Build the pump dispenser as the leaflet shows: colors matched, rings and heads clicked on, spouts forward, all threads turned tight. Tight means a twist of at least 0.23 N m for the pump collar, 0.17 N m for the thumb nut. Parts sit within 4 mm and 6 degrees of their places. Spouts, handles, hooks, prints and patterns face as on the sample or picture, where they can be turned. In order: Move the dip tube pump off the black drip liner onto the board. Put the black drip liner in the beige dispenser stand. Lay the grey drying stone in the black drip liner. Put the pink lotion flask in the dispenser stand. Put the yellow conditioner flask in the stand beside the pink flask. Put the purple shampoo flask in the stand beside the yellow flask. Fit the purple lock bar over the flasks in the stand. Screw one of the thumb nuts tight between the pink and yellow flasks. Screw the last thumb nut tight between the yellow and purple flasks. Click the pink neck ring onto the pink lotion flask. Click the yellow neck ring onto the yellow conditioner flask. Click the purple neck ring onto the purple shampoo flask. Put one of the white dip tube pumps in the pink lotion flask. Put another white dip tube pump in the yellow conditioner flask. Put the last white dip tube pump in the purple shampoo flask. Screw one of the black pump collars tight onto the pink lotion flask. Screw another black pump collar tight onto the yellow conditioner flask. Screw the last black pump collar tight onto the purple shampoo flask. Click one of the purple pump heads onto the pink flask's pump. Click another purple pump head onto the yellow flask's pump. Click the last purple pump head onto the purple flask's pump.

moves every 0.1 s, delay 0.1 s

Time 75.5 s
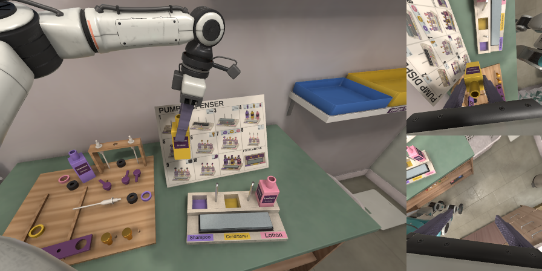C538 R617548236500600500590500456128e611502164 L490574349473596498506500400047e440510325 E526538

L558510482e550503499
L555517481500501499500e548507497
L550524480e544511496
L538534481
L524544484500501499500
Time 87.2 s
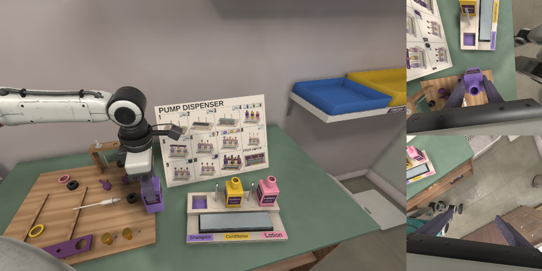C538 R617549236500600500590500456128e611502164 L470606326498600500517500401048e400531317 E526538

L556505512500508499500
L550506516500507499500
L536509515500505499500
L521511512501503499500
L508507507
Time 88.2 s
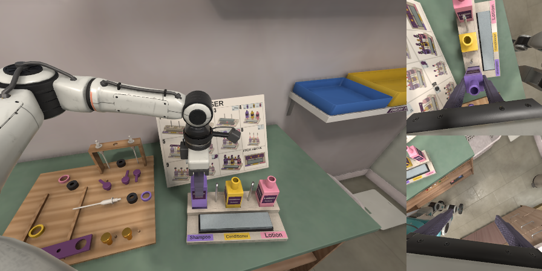C538 R617548236500600500590500456128e611502164 L497611333499600500504500400048e423531327 E526538

L500504500
L500505500
L500505501
L500505500
L500504500
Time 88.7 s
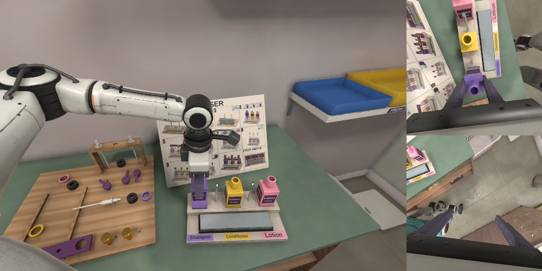C538 R617548236500600500590500456128e611502164 L497614333499600500504500400048e424533327 E526538

L499504500
L499504500
L500505500
L500505500
L500504500
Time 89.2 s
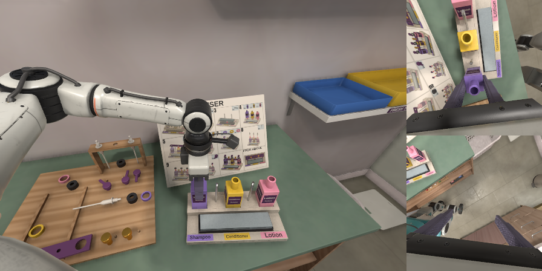C538 R617548236500600500590500456128e611502164 L497617333499600500504500400048e424534327 E526538

L500504500
L500505500
L500505500
L500504500
L500504500
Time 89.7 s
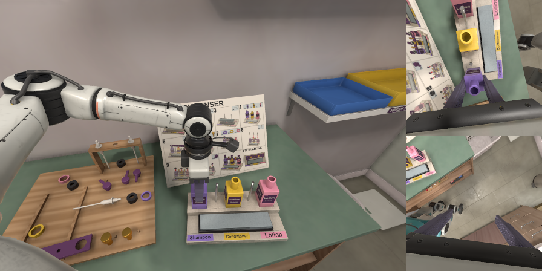C538 R617548236500600500590500456128e611502164 L497619333499600500504500400048e424535327 E526538

L500503500
hold
L500500500
hold
L500500500500500500510
L500500500500500500509
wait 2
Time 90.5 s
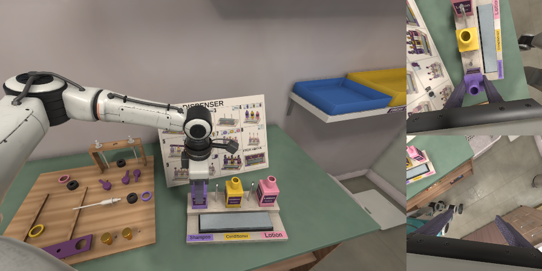C538 R617548236500600500590500456128e611502164 L497620333499600500504500400058e424536327 E526538

hold
L500494500
L500484500e498488499
L497476501e495486498
L493475501
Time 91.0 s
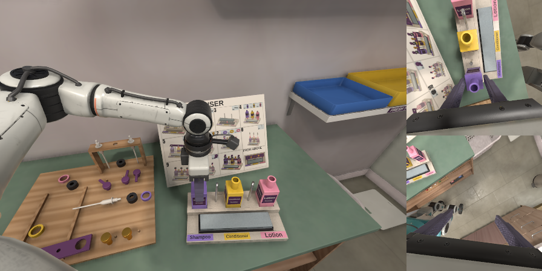C538 R617548236500600500590500456128e611502164 L496613333500600500504500400057e423532327 E526538

L480478501500499500500
L463482500500498500500
L450485496499498500500
L443488492499497500500
L440490490500497501500
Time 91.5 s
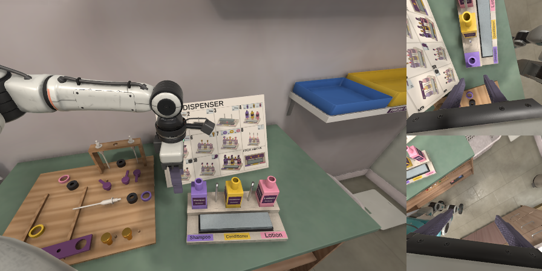C538 R617549236500600500590500456128e611502164 L472604331500600500508500400057e402531318 E526538

L439492489500497501500
L439494489500496501500
L439495490500496501500
L438496491499496501500
L438498491499496501500
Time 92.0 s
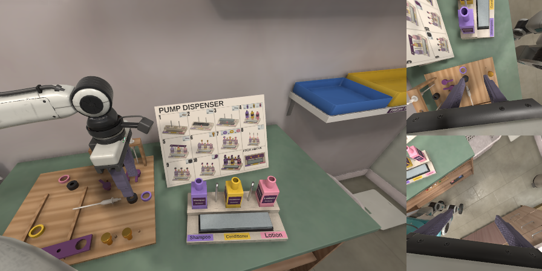C538 R617549236500600500590500456128e611502164 L443601327500600500514500401057e376537291 E526538

L438499489500496501500e475520441
L439501486500496501500
L441503483500496500500
L442505478499496501500
L444509473499496501500e497505439
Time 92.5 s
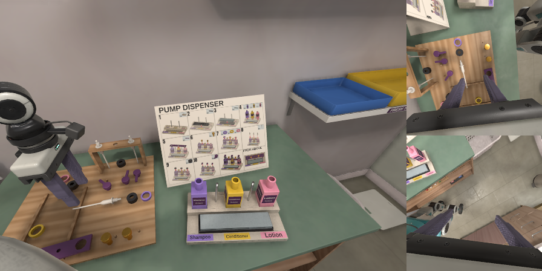C538 R617548236500600500590500456128e611502164 L407602317501600500522500402057e367547258 E526538

L448512469500497501500
L455517465500497501500
L464524462500497501500e513505444
L475533464500497501500e515506451
L486542471500497501500e512496466
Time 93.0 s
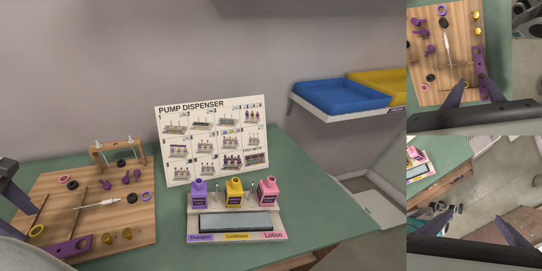C537 R617548236500600500590500456128e611502164 L388616298500600501528500404057e371549226 E526538

L493541481e505485483
L497533490e499481499
L499521496500499500500e498489503
L500508499e499495503
Le500499501
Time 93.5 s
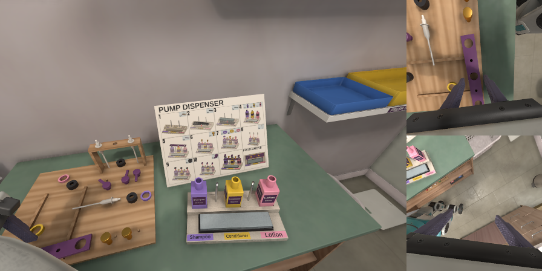C538 R617548236500600500590500456128e611502164 L387628294500600500529500404057e372542222 E526538

hold
hold
L500503501
L500508501e498496505
L500513501e496490509
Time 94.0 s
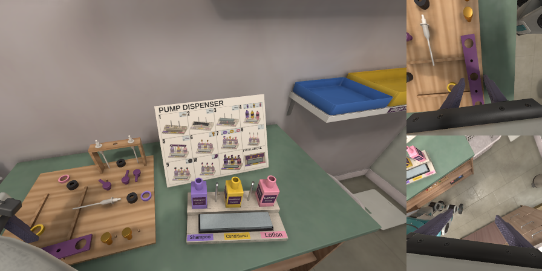C538 R617548236500600500590500456128e611502164 L387630294500600500529500404057e372542223 E526538

L500517500e495487512
L501516500e496490512
L500512500e496493510
L500508500e498495507
hold
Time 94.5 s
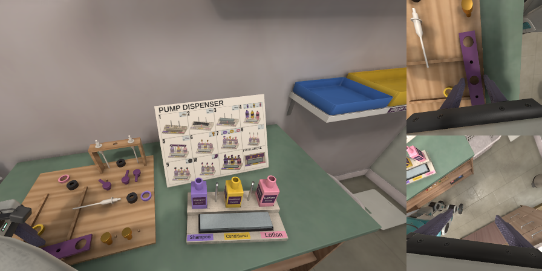C538 R617548236500600500590500456128e611502164 L387637294500600500529500404057e369537229 E526538

hold
hold
L500500500500500500470
hold
hold
hold
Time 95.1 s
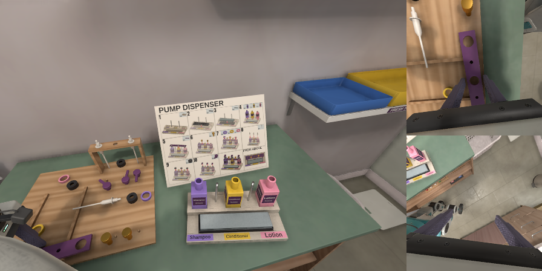C538 R617548236500600500590500456128e611502164 L387637294500600500530500404041e369537229 E526538

hold
hold
L500489500e501491500
L500477500e501479498
L502463501500501500500e503478493
L503455504e504483491
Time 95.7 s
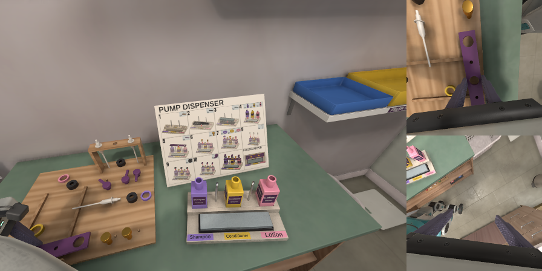C538 R617549236500600500590500456128e611503164 L387629295500600500529500404041e370531227 E526538

L506457514500502500500e500493503
L510465525499502500500e494498521
L514475532499502500500e490504532
L519483534500502500500
L530485535501502500500
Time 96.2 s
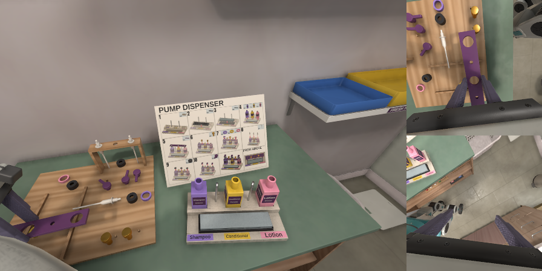C538 R617548236500600500590500456128e611502164 L392611305500600500526500403041e367530238 E526538

L541486533500502500500
L550486531500502499500
L554487527500503499500
L557488522
L559488517501502500500
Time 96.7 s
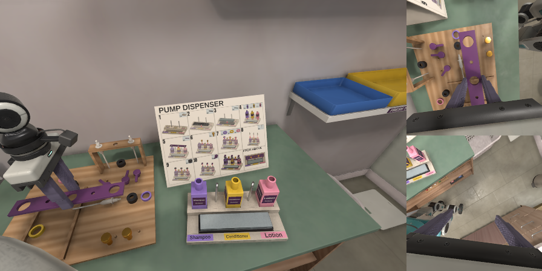C538 R617548236500600500590500456128e611502164 L417604322500600499522500402041e368533269 E526538

L561488512501503499500
L562489507500503499500
L562489501500503499500
L562489498500503499500e536506555
Re500499500 L562490496500504500500e542501552
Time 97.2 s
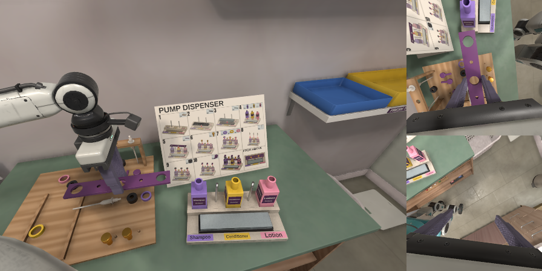C538 R617548236500600500590500456128e611502164 L450598326500600500517500401041e383538301 E526538

L561490496500504500500e548499549
L562492499500504499500e553498544
L562493503500504499500
L562496509500503499500
L562499513500503499500
